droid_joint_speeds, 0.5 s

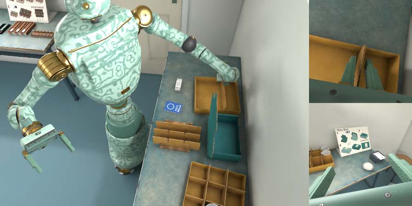R joints -30 41 58 144 -134 62 -27, 369 -439 440, 97 4 -26, 13 -94 32, 110. L joints 41 40 -35 50 65 -118 -13, 412 566 73, -34 43 -84, 77 64 1, 19. Torso joints 435. Base. Camera 832 -346 1123, -47 36 -81, 68 73 -6

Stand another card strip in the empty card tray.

[0.00, 0.00, 0.00, 0.00, 0.00, 0.00, 0.00, 0.00, -0.34, 0.32, 0.28, 1.06, 0.71, -0.87, 0.59, 0.70, 0.000, 0.000, 0.000, 0.000]
